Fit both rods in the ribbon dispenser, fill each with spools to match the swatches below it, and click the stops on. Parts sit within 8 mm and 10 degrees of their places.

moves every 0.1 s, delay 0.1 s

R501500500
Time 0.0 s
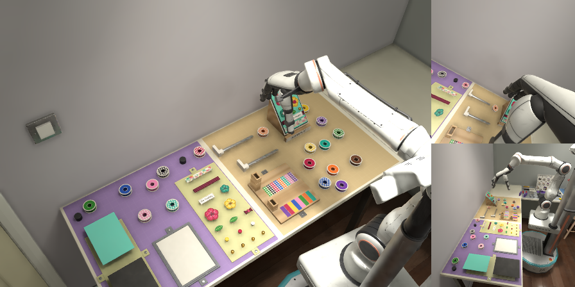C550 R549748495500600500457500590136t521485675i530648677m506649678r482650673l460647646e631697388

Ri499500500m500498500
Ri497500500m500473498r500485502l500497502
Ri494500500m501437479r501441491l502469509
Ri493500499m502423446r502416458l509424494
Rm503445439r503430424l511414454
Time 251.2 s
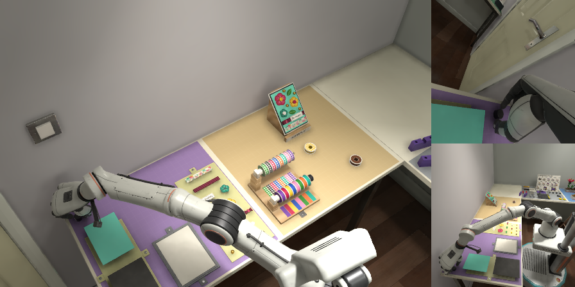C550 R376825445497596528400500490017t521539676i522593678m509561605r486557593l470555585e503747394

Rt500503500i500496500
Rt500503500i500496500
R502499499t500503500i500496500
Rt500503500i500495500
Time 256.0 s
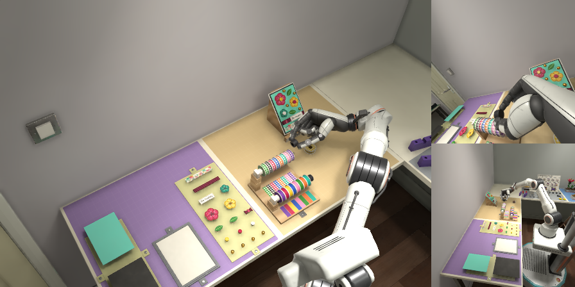C550 R573794504425538446440494580009t522544676i522586678m510564589r485561579l469559572e603736426

R509530501492505504500
R502521498494504502500
R499510497
hold
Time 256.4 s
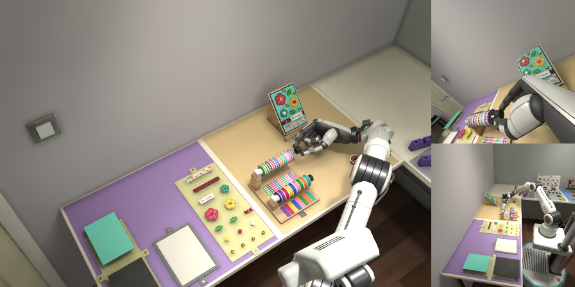C550 R577805505419528448445500584009t522544676i522586678m510564589r485561579l469559572e608744430

hold
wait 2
R499499499
R498499498
R497498498
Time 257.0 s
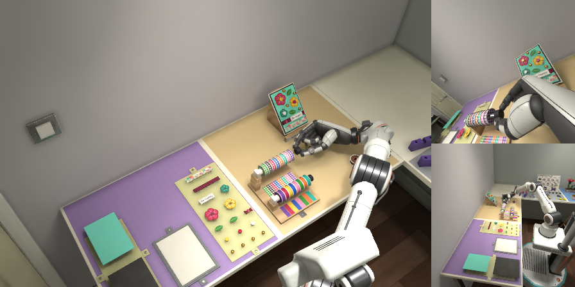C550 R577805505420528448445500584009t522544676i522586678m510564589r485561579l469559572e608744430

R498498498
hold
hold
R497500497
R495501495t502517495i502484495
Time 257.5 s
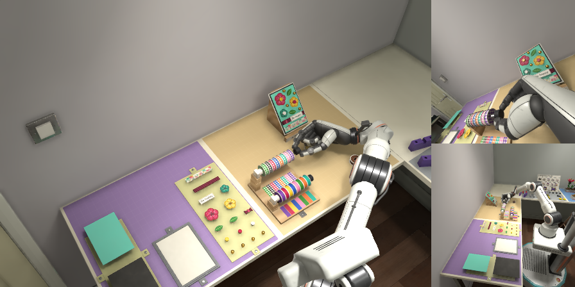C550 R576805505420528448445500584009t522545676i522586678m510564589r485561579l469559572e607744430

R495500495t502518495
R496499496t502519495i503483495
R495499496
R493499495
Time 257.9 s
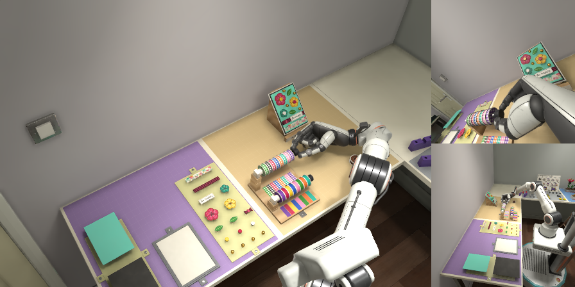C550 R574806503420528448445500584009t522545676i522587678m510564589r485561579l469559572e607742429

R492499494
R493499495
hold
R499499499
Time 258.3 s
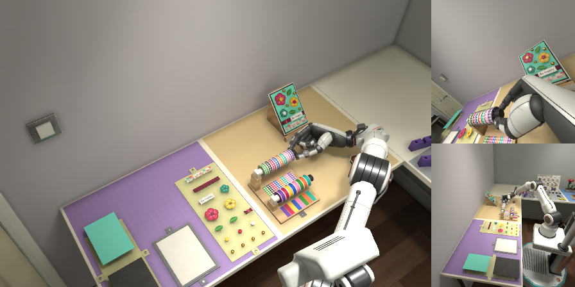C550 R572806502419528448446500584008t522546676i523587678m510564589r485561579l469559572e605740428

R502499500
R503499501
R503499501
hold
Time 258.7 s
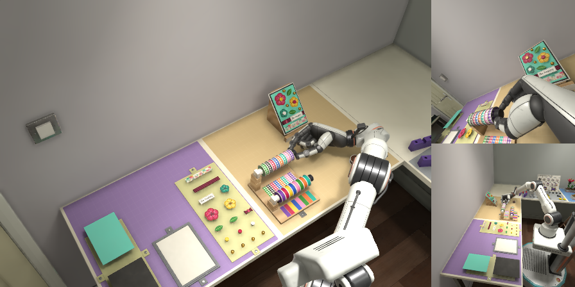C550 R572806502420528448445500584008t522546676i523587678m510564589r485561579l469559572e606741429

hold
hold
hold
hold
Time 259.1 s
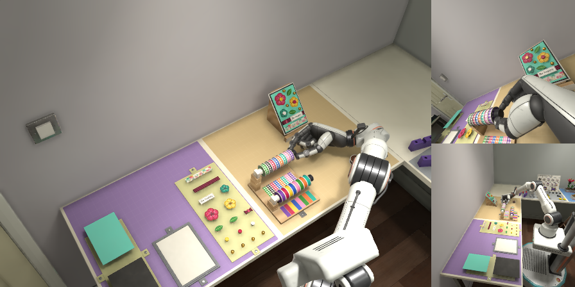C550 R572806502420528447445500584008t522546676i523587678m510564589r485561579l469559572e606741429

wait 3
R501498500t501513496i501486496
R500498500t500504499i500495499
R504497502t500499500i500501500
R510496505t500499500
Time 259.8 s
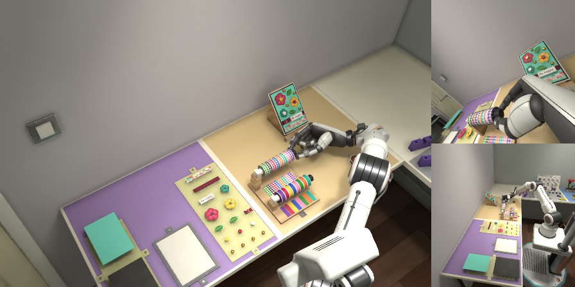C550 R572806502420528448445500584009t522545676i522587678m510564588r485561579l469559572e606741429

R517494510t500499500i500502500
R520491512i500502500m500500503r500499502l500499502
R518483511t500493500i499507500m500499507r500498506l501498505
R513475508t500488500i500511500m499498511r500498505l500498504
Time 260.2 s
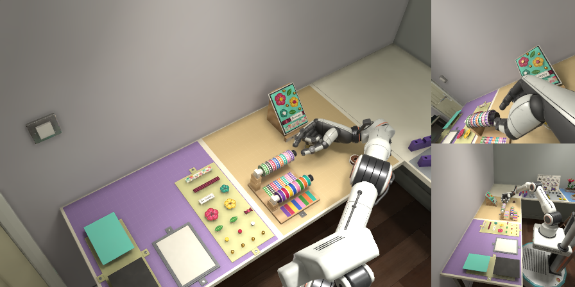C550 R579804506420528448445500584011t522544677i522589679m510564589r485561580l469559572e608745430

R508470505t500484500i499515500m499499506r500498509l501498507
R505471503t500488500i500512500m500500503l501499505
R503477501500500501500t500493500m500500503r500499506l501500504
R502485500m500500507r500500503l501500502
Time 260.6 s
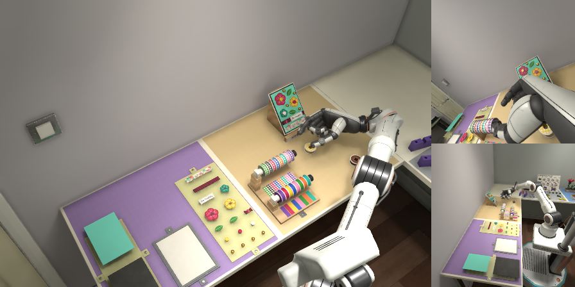C550 R583792509420528448445500584033t522529677i522605678m509562598r486558589l469556580e609745430

R500493499r500500503l501500502
Rl501500502
Rl500500502
Rl500499502
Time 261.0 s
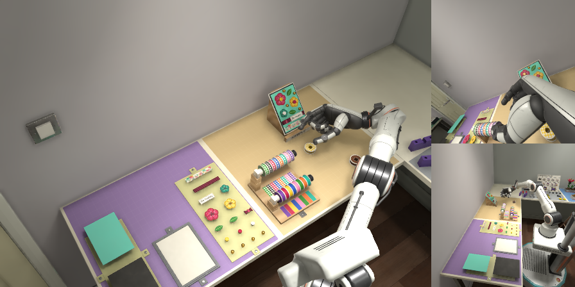C550 R584789510420528448445500584037t522526677i522607678m509562605r486557593l470556583e609745429

hold
hold
Rl501500500
hold
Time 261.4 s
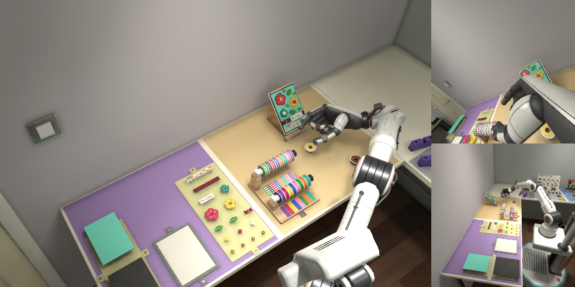C550 R584789510419528448445500584038t522526677i522607678m509562605r486557594l469555585e609745430

hold
hold
hold
hold
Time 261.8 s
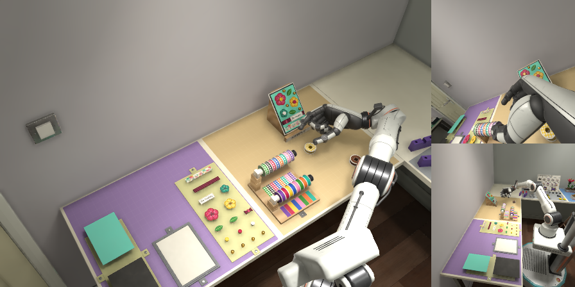C550 R584789510419528448445500584038t522526677i522607678m509562605r486557594l470555585e609745430

hold
hold
hold
hold
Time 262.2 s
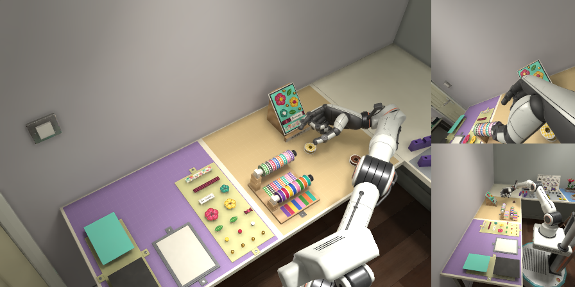C550 R584789510419528448445500584038t522526677i522607678m509562605r486557594l470555585e609745430

hold
hold
hold
hold
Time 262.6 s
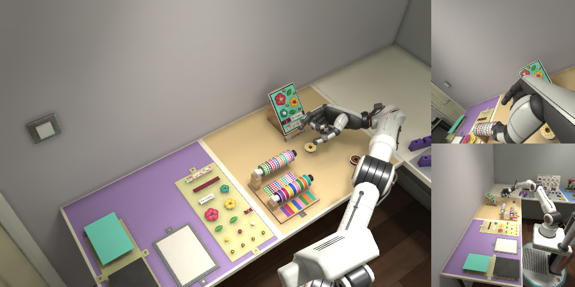C550 R584789510419528448445500584038t522526677i522607678m509562605r486557594l470555585e609745430

hold
hold
hold
hold
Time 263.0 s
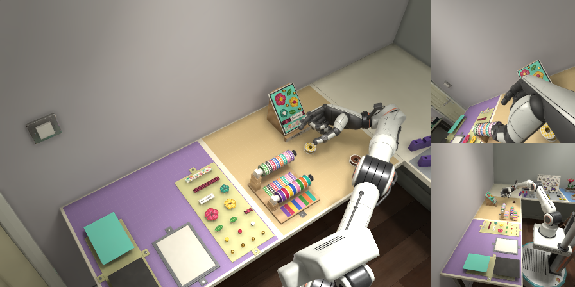C550 R584789510419528448445500584038t522526677i522607678m509562605r486557594l470555585e609745430

done
